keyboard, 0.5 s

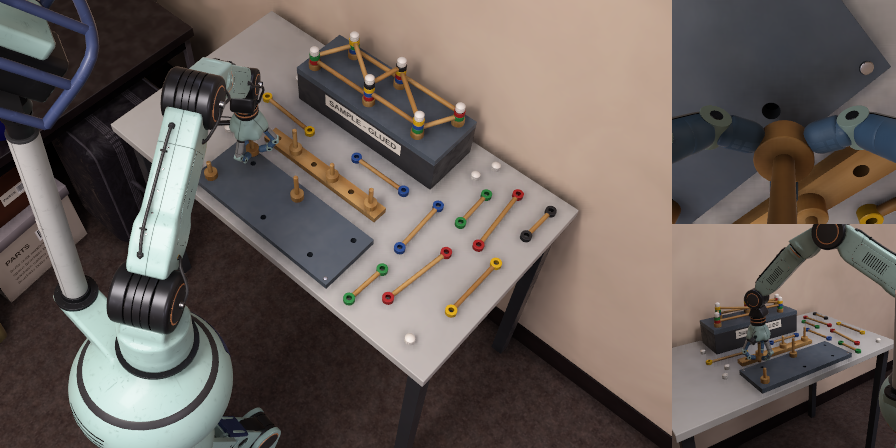R -222 1518 1229, 0 100 1, 46 -1 89, 28, tips 0 -22 132, 19 11 131, -19 11 131. Base. Camera 1576, 0 83 55, 100 1 0

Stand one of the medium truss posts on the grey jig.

> a1 f11 s8 x15
